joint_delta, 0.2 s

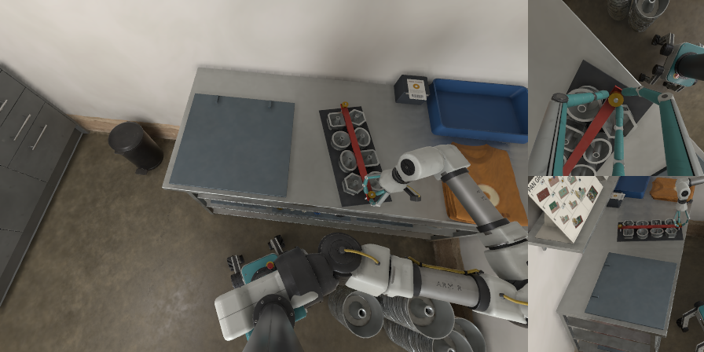R joints 78 132 -74 126 -79 85 99, 184 -512 62, 0 0 -100, 25 97 0, 31, tips 0 -23 197, 22 7 199, -12 16 198. Torso joints 274. Base. Camera 113 -32 913, 33 -13 -93, -38 -92 -1

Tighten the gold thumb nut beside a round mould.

R492489543485523529493512t500494502i503506501m489499501 B500500500
